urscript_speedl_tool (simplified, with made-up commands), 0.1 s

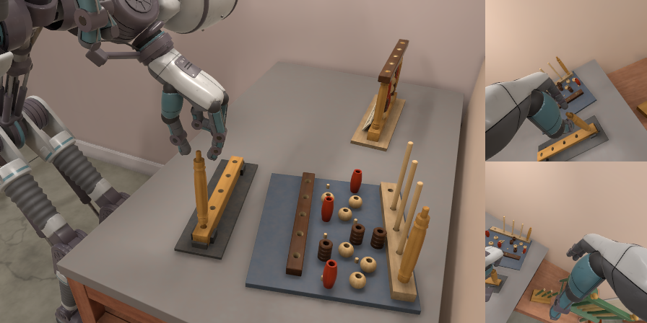R -195 115 421, 0 100 0, 89 0 -46, 119, tips 21 -14 152, 30 130 154, 6 130 155. L -78 401 620, 0 100 -1, -97 0 25, 16, tips 21 -32 153, 23 -83 155, 9 -55 81. Base. Camera 627, 0 57 82, 100 0 0

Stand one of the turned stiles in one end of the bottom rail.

right: speedl(in_tool([0.000, 0.000, 0.000, 0.00, 0.00, 0.00]), a=5)
right: rq_move(0)
right: set_thumb([0.000, 0.000, 0.000])
right: set_index([0.000, 0.000, 0.000])
right: set_middle([0.000, 0.000, 0.000])
left: speedl(in_tool([-0.004, 0.063, -0.066, 0.00, 0.00, 0.00]), a=5)
left: rq_move(217)
left: set_thumb([0.000, 0.000, 0.000])
left: set_index([0.000, 0.000, 0.000])
left: set_middle([0.000, -0.012, -0.011])
set_base([0.000, 0.000, 0.00])
